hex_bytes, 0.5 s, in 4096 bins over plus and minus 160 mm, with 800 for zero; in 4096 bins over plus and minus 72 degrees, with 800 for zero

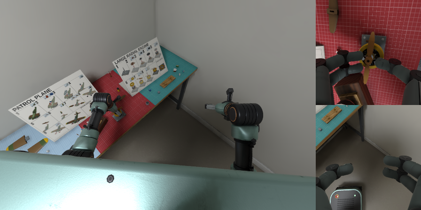R 296 545 317, 10 80 60, 99 -8 -6, 48, tips 0 -34 129, 12 32 130, -12 31 131. L -288 781 413, 0 97 23, 73 16 -67, 19, tips 0 20 130, 12 -16 131, -12 -16 130. Base. Camera 863, 0 86 51, 100 0 0

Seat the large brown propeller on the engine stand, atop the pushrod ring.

8008008008008008009E88008008008008008008008008008057F97E1800800800C5A8008027F4800800800800800800800800800
